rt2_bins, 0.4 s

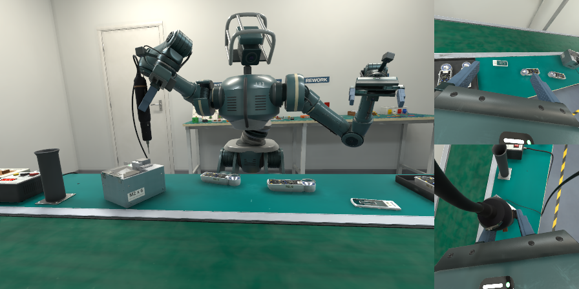R 553 -256 1015, 25 -49 -83, -89 -46 1, 40. L 383 411 1002, 83 -28 -48, -28 -96 8, 110. Base. Camera 1145 102 1019, -96 -23 -19, -23 97 -4

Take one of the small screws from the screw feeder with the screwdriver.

0 130 129 124 127 127 128 203 128 128 128 128 128 128 0 128 128 128
